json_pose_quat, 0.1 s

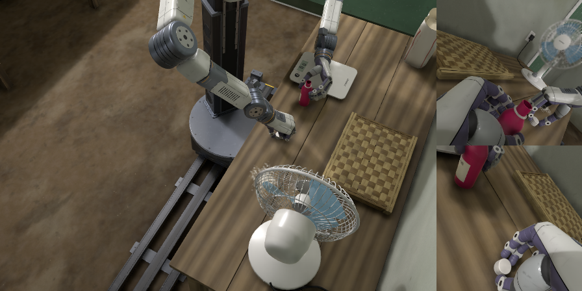R 489 -84 19, 0 0 -100, 38 93 0, 22, tips 15 27 125, 24 66 126, 6 63 126, -10 40 66, -22 39 59. L 395 75 74, 22 -94 -27, -97 -21 -8, 33, tips 15 -22 125, 21 -70 126, 4 -70 125, -12 -70 122, -27 -72 109. Base. Camera 1139 -620 1199, -50 23 -84, 43 90 0
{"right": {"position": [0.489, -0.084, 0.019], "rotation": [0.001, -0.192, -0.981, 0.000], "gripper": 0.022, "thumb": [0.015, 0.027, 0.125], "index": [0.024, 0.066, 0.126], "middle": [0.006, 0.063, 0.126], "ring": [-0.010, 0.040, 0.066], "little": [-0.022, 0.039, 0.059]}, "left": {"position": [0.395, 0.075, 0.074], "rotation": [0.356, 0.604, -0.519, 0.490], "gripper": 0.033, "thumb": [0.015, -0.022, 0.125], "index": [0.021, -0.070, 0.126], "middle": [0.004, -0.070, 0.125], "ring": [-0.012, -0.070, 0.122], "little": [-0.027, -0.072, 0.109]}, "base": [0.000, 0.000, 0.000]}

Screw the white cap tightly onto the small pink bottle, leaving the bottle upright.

{"right": {"position": [0.489, -0.083, 0.019], "rotation": [0.001, -0.192, -0.981, 0.001], "gripper": 0.016, "thumb": [0.015, 0.030, 0.124], "index": [0.024, 0.063, 0.125], "middle": [0.006, 0.061, 0.125], "little": [-0.020, 0.039, 0.059]}, "left": {"position": [0.395, 0.076, 0.074], "gripper": 0.015, "thumb": [0.017, -0.047, 0.117], "index": [0.020, -0.058, 0.122], "middle": [0.004, -0.065, 0.123], "ring": [-0.012, -0.066, 0.122], "little": [-0.027, -0.069, 0.109]}}
